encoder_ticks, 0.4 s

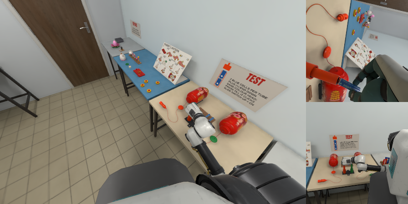R joints -19 23 121 -20 -39 -27, 421 -385 145, 52 -72 -46, 82 57 2, 2, tips 15 35 124, 16 59 125, 7 46 63, -10 43 56, -22 41 51. Torso joints 391. Base. Camera 73 -21 691, 64 -14 -75, -21 -98 0
1826,2312,3428,1825,1601,1736,2,15,35,124,16,59,125,7,46,63,-10,43,56,-22,41,51,391,0,0,2048

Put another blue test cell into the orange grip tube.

1807,2276,3351,1618,1723,1848,0,16,45,120,18,49,121,7,45,63,-11,44,55,-22,41,51,391,0,0,2048
